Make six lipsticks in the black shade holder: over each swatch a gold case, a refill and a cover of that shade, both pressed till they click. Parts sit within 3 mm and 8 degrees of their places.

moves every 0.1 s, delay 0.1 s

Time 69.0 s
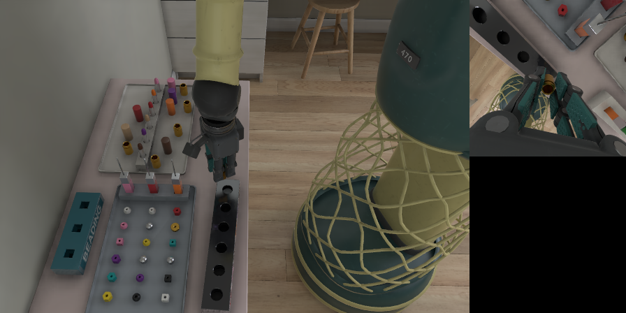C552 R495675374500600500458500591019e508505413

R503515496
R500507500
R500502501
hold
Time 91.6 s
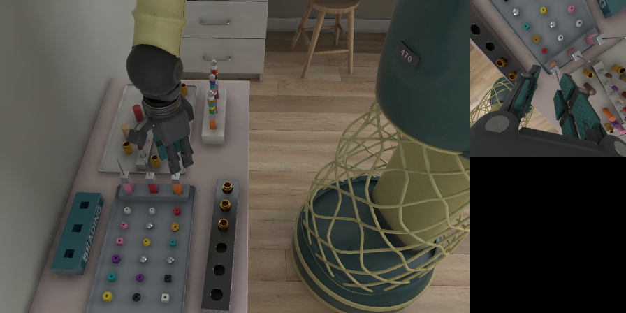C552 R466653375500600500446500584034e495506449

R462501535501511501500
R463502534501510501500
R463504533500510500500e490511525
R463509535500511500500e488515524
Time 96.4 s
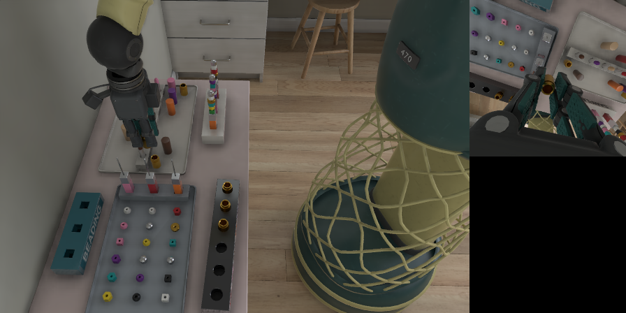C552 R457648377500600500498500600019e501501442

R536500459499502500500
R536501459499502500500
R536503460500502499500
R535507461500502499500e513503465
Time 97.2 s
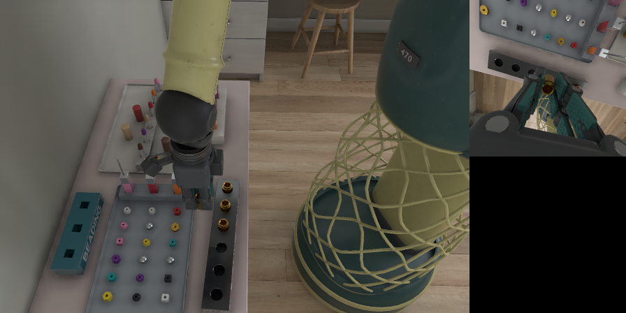C552 R487658343500600501505499600019e513503408

R518541479499502500500
R512542487
R507538494499501500500
R503527498
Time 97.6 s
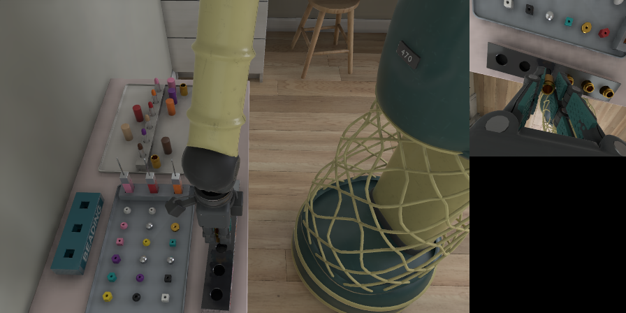C552 R493676336501600500507500600019e513515394

R501516499500501501500
R500507500
R500502500
hold
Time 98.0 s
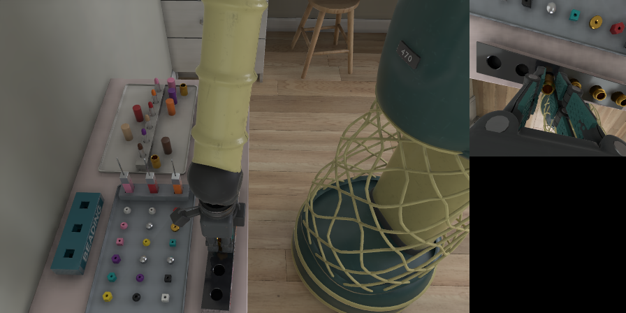C552 R493680336500600500508500600019e514518390

hold
R500504501
R500508501
R500508501
R500507500
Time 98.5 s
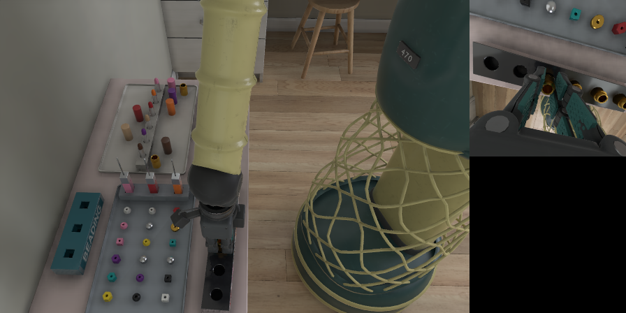C552 R493683336500600500508500600019e513519389

R500507500
R500508501
R500507501
R500505500e496505501
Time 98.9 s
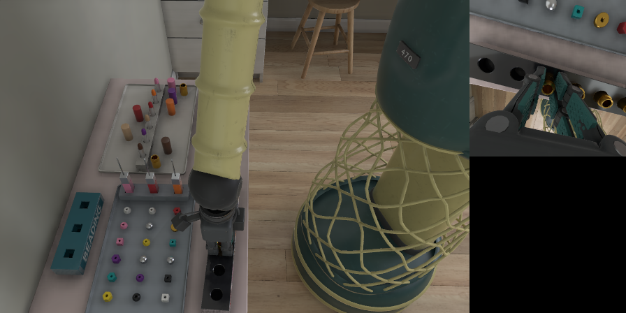C552 R493686337500600500508500600019e512522388

Re497503502
hold
hold
hold
R500501500500500500515
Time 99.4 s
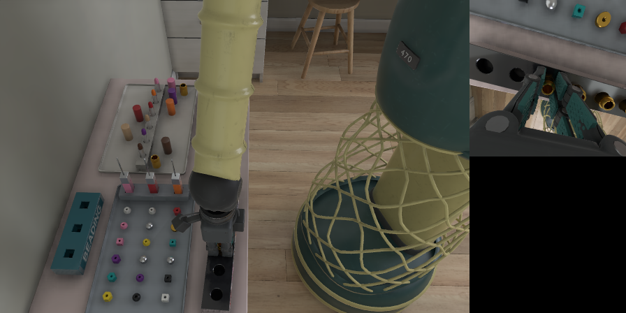C552 R493686336500600500508500600019e512522389

hold
hold
hold
R500496500
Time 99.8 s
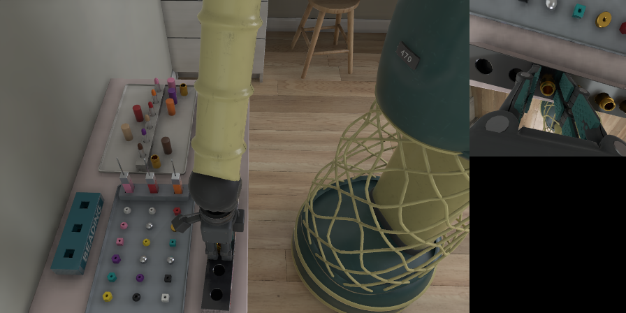C552 R493687336500600500508500600034e511523389

R500489501
R499476502
R498462503500501500500
R495454506
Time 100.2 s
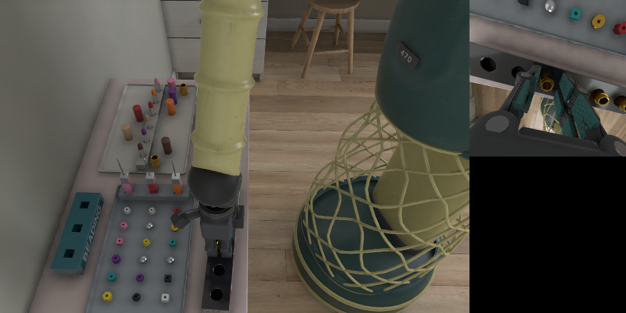C552 R493679337500600500508500600034e514515393

R491452512500501499500
R486455519500501499500
R480460526500501500500e495474541
R476468532500501500500
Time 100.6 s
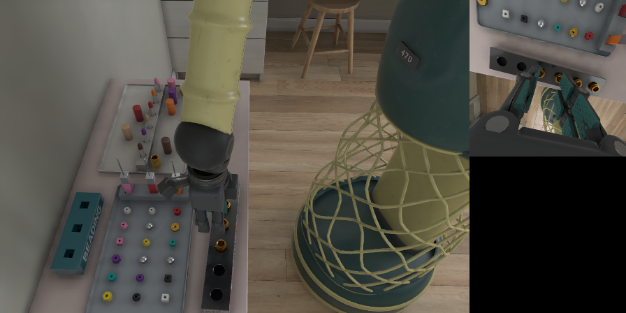C552 R488659343500600500510500600034e514502409

R473477536500502499500
R472485540
R469491542501501500500
R469496543e487498535
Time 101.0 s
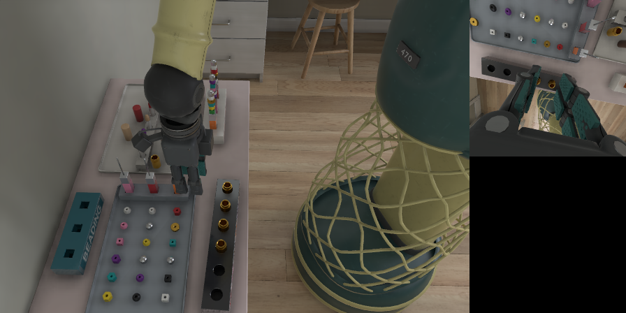C552 R476650360500600499512501599034e510497426

R469500543501501500500e485502535
R469505543501502500500e484505532
R470511542
R471518540500501500500
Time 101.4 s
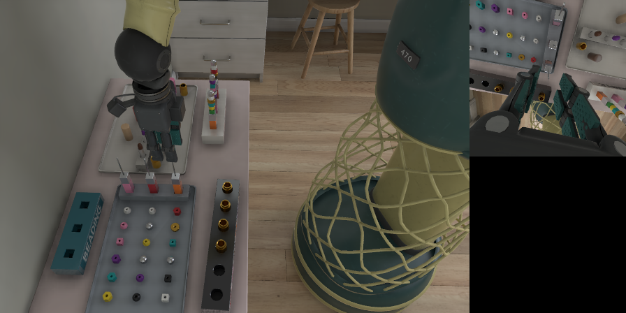C552 R462651379500600500514500599034e502499441

R474525536
R478532530501501501500
R483538523501501501500
R489540515e481527497
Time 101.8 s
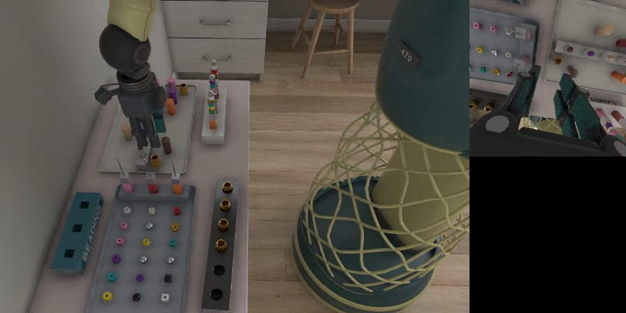C552 R451663394500600500515500599034e494508446

R494539509500501501500
R497533506
R499522501500501501500
R500511499
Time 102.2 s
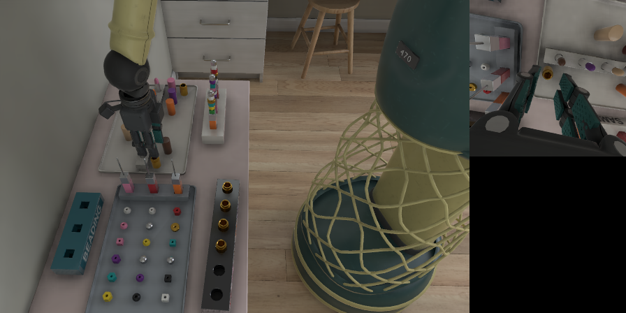C552 R449678397500600500516500599034e488518443

hold
R501500501500500500500
hold
hold
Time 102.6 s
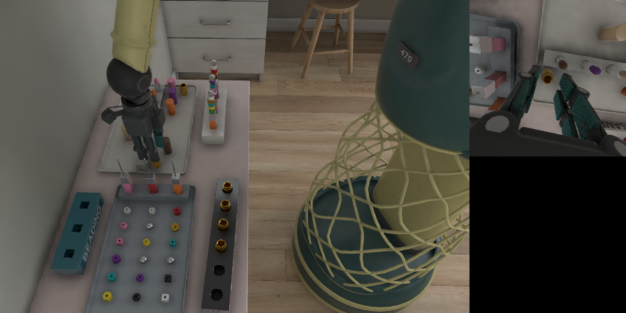C552 R449680398500600500517500599034e488518442

hold
hold
R500499499
hold
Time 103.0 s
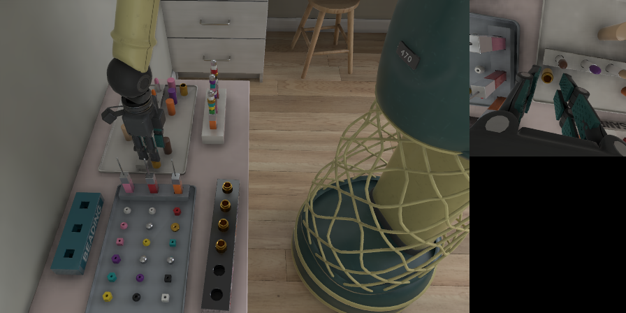C552 R449680397500600500516500599034e488518442

hold
hold
R500505500
R501511501
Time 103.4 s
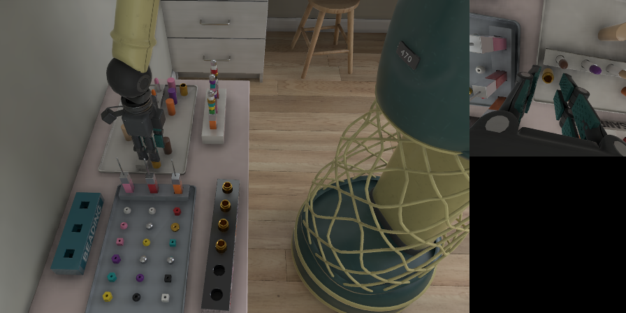C552 R449681397500600500516500599034e487519441

R501516501
R501517500
R501514500
R500510500
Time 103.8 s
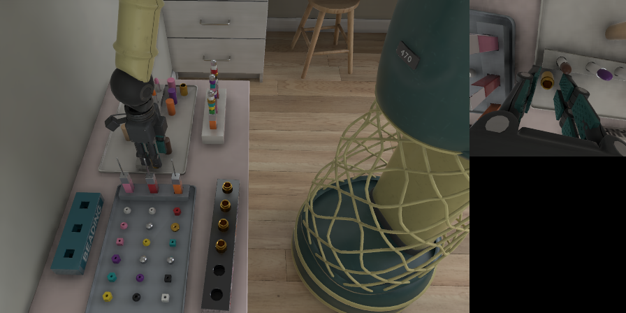C552 R449687397500600500517500599034e485524439

R500506499
hold
hold
R500499500500500500466
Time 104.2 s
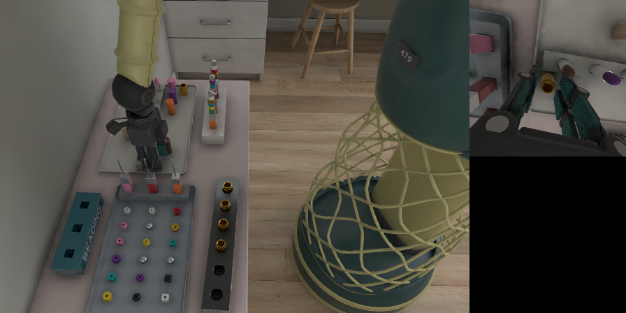C552 R449689397500600500517500599034e485525438

hold
R500500500
hold
R501499500
R501492500
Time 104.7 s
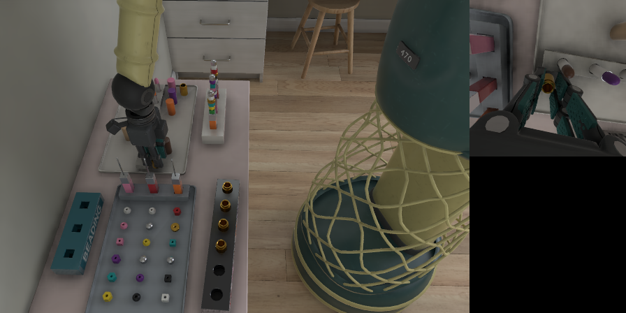C552 R449689397500600500517500599019e485525438

R500482500e504488509
R500467499e509478516
R501455498e515470518
R504449495e520466517
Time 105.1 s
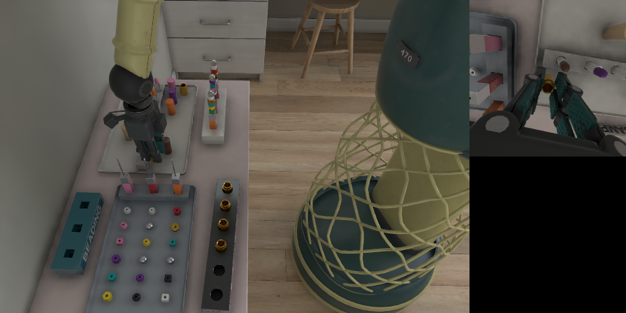C552 R449679397500600500516500599019e489515444

R507448489500499499500e521467513
R511452481e521470505
R514458474501499500500e521475497
R519467466501499500500
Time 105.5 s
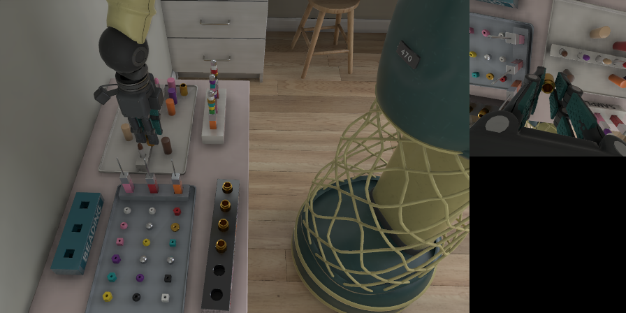C552 R453657391500600500515500599019e499502446

R523474460500498499500
R526482456
R527488454
R528494452499499500500e513497468
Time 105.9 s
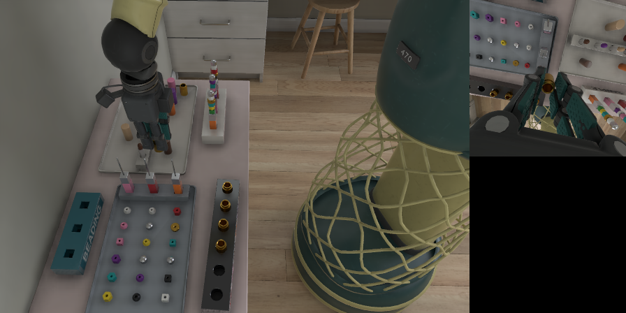C552 R463647374500600500513500599019e507497434

R528498452e511501468
R528501452500499500500e511504466
R528504452500499500500
R528509453499499500500
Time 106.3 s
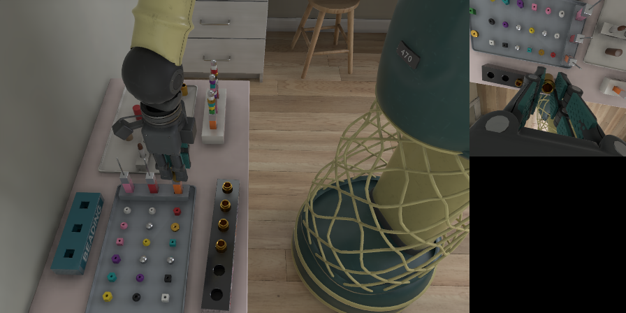C552 R475646353500600501512499599019e512498419

R527514455499499500500
R524521459499498500500e506518463
R522529462e503523464
R518538469e501528464
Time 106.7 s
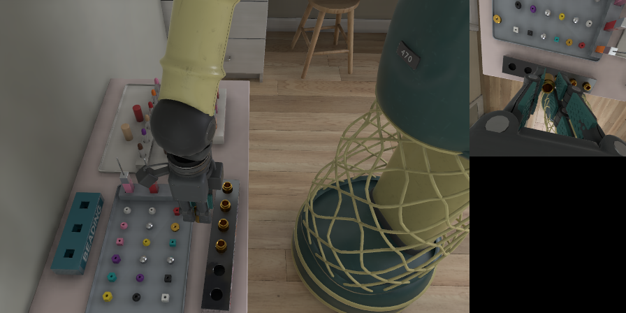C552 R486654334500600500510500600019e515505402

R514544476500499500500e499531465
R510544485e493532474
R505540493e487531485
R501530498499499501500e486524495
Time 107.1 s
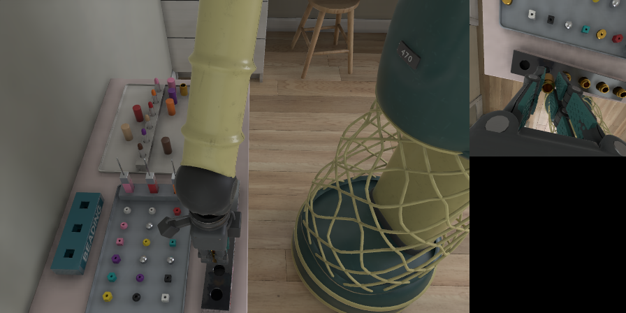C552 R492672324501600501509499600019e512519390

R500518500e489515499
R501508500
hold
hold
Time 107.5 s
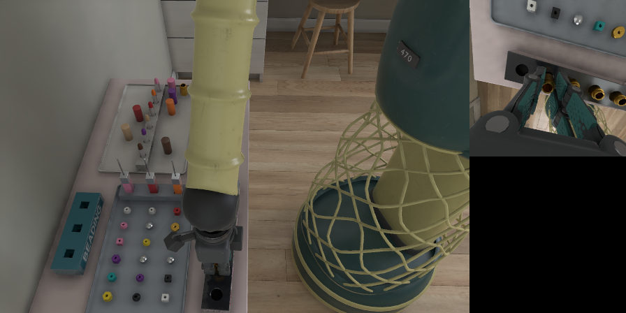C552 R492680324500600500508500600019e510523390

hold
hold
hold
R500503500
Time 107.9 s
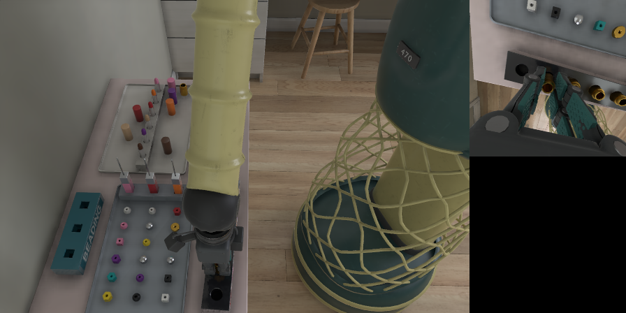C552 R492679324500600500508500600019e510523390

R500506500
R500507500
R500507500
R500507500e496507500
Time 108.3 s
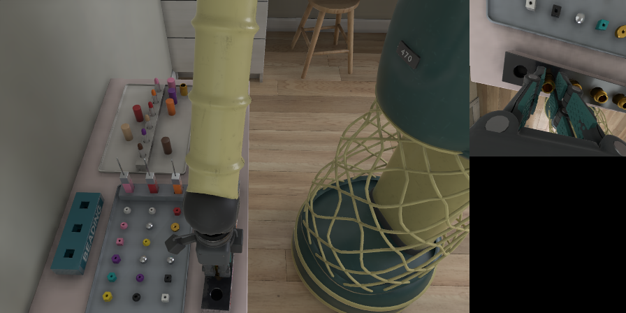C552 R492682324500600500508500600019e509525389

R500507500e493508502
R500506500e493507503
R500505500e494506503
hold
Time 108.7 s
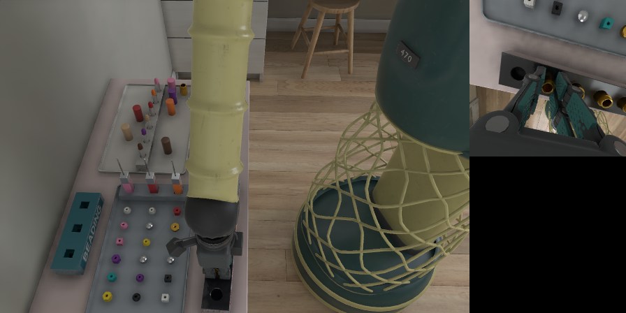C552 R492685324500600500508500600019e507528390

hold
R500501500
hold
R500501500500500500515
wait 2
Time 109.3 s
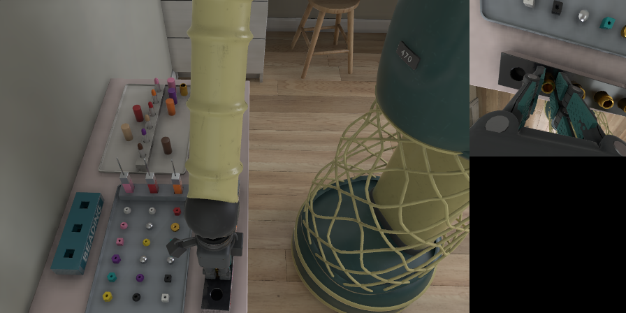C552 R492685324500600500508500600034e506529390

hold
R500498500
R500492500
R500483501
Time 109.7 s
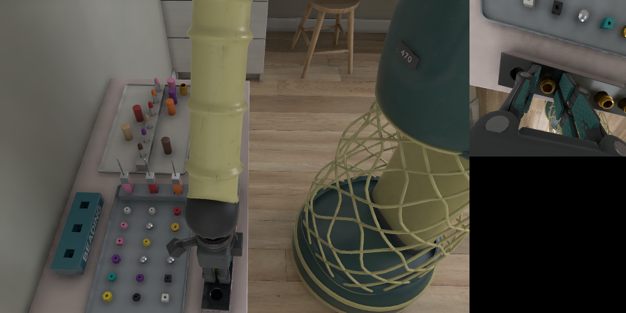C552 R492684324500600500508500600034e507528390

R499469503500499500500
R497457507500499500489
R494454517500499500500e499467533
R491457526500499499500
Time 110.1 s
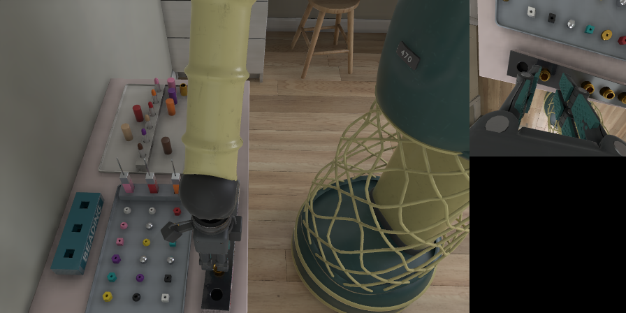C552 R491668328499600500507500600023e508516400

R487466536500498499500
R485474543
R484483547501499499500e492483542
R483490549501498499500e489488542
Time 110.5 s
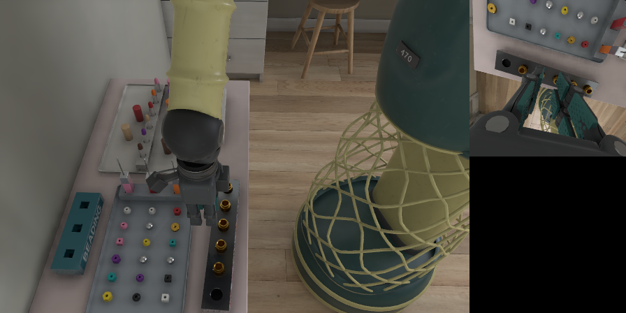C552 R485655345500600499504501600023e506505418

R482496551e489491540
R481498551500499500500e491492539
R482500551501498500500e492495539
R483500551501498500500e492496539
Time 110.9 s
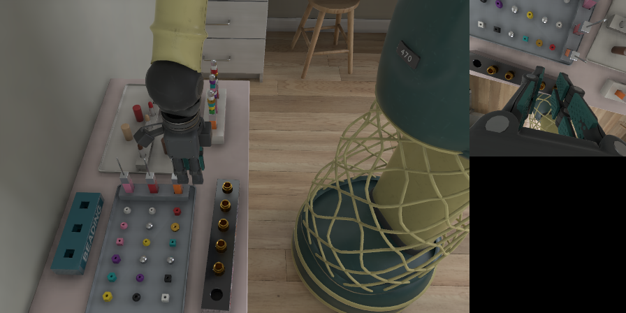C552 R477654368500600499502501600023e502501436

R482500551e493496539
R482500551501499500500e495497539
R483500550501498500500e496499540
R482500550e496499541
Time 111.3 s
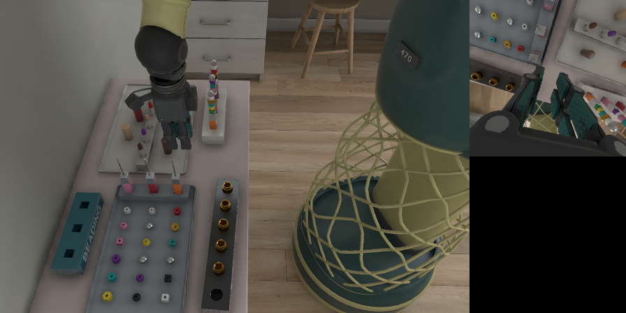C552 R469654390500600500499500600023e499500454

R482500551500498500500e497500542
R482500551e499501542
R483499550501499500500e500502542
R483499550501499500500e501503542
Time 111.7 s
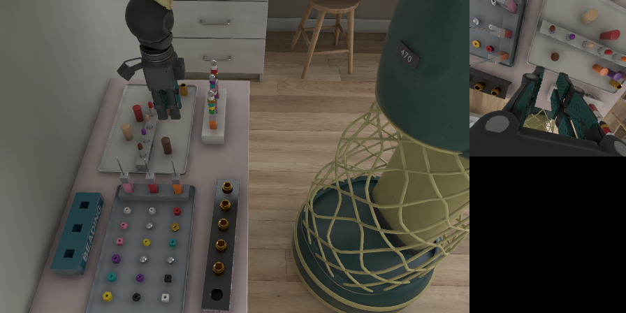C552 R461654412500600499497501600023e498501474

R482500550501498500500e503504542
R482500550e504506543
R483500550501499501500e505507543
R483501551501498501500e506507542
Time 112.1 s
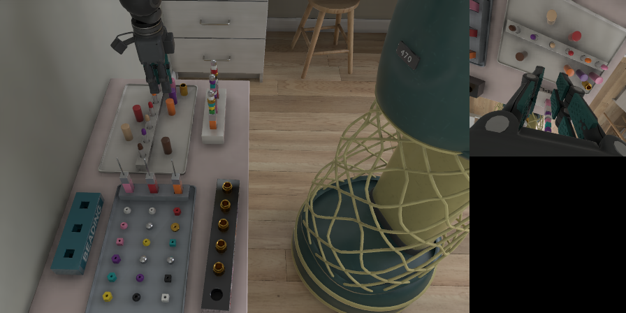C552 R453654434500600500495500600023e500504494

R482505550
R482510548500499500500
R484519544501498500500
R487528539501498500500e492522521
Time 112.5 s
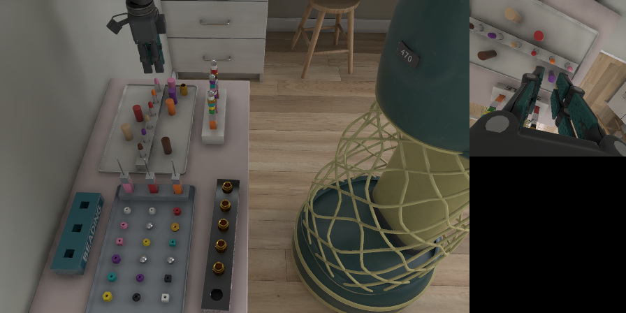C552 R445659456500600499492501600023e501510509

R491534527e488524512
R494534516e486521502
R498526507501499501500
R500516501
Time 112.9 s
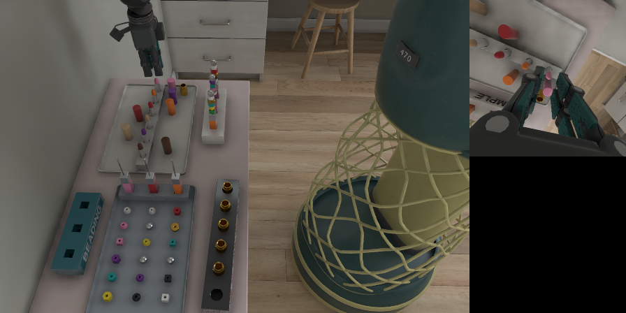C552 R442673464500600500491500600023e496519512

R501507499
R501501499500500500500
R500499500
hold
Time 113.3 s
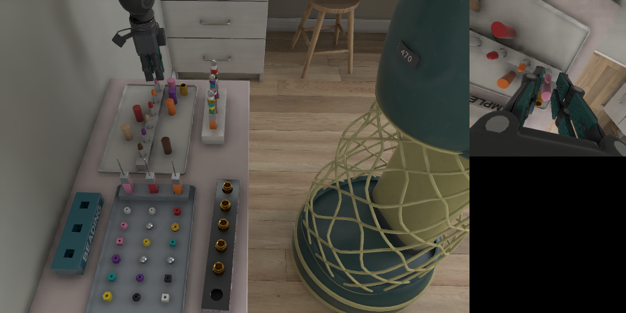C552 R442675464500600500490500600023e494520511

R500501500
R501506499
R501512500
R500517500
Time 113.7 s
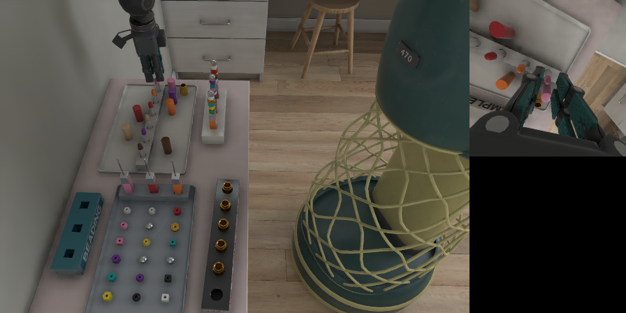C552 R442678464500600500490500600023e493522510

R500519500
R500516500
R501511500
R501506500
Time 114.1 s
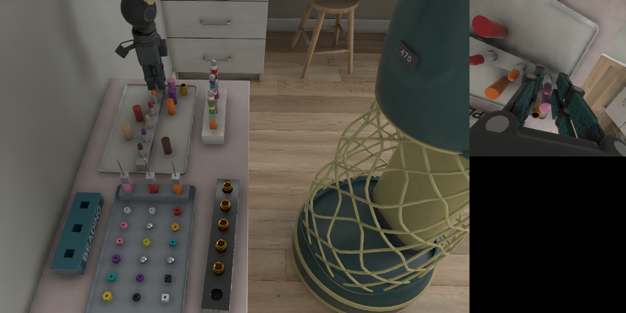C552 R442685464500600500491500600023e489526507

Re499503502
R500500499
hold
hold
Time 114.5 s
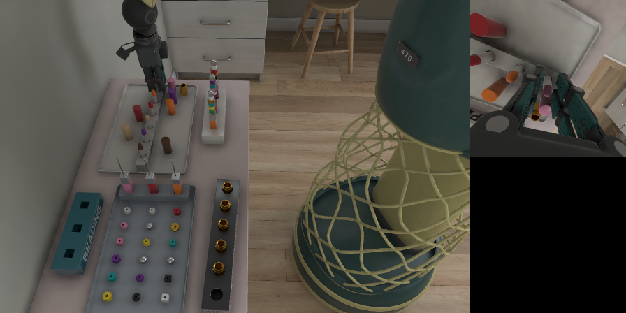C552 R442685464500600500490500600023e489526507

R500499500500500500477
hold
R500500500
hold
